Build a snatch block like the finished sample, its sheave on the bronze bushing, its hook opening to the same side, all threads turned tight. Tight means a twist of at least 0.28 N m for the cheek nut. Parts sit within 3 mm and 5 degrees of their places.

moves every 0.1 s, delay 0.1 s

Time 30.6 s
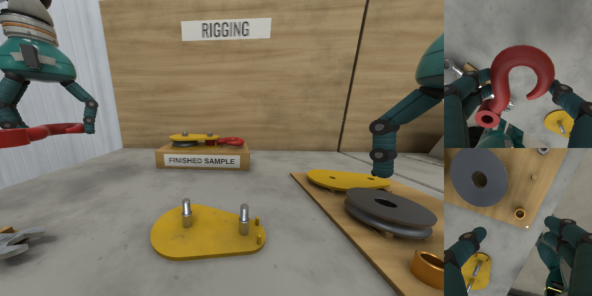C514 R556518280500600500535500406074t500450646i512541647m488541647e623451249 L419510322500600500581500559068t500547645i512461647m488462647e379470263 E504514

R501508500t500509500i500495500m500495500
R501508499t500509500i500496500m500496500
R500508499t500511500
R500508500t500505499i500493499m500493499
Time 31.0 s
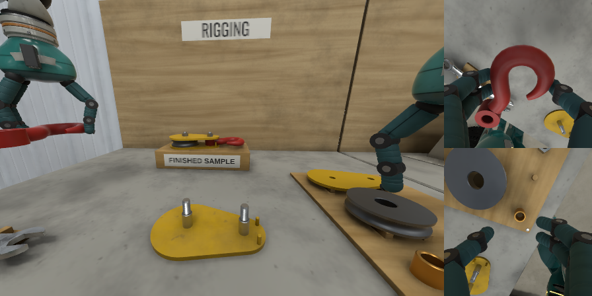C514 R556522280500600500534500406054t500460646i512532647m488532647e623453249 L419510322500600500581500559068t500547645i512461647m488462647e379470263 E504514

R500507500i500499500m500499500
R500506500t500505499i500497499m500497499
R500506500t500503500i500502500m500502500
R500505500i500502500m500502500
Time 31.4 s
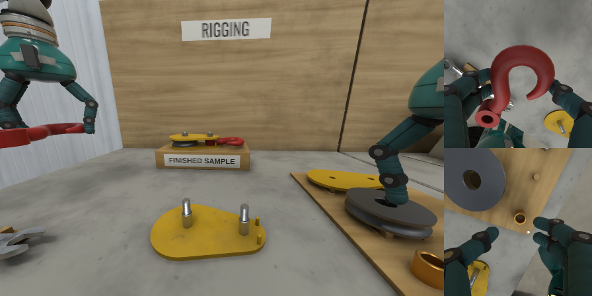C514 R556525280500600500534500406045t500466645i512528647m488528647e623454250 L419510322500600500581500559068t500547645i512461647m488462647e379470263 E504514

R500504500
R501504499
R501504499
R500503500
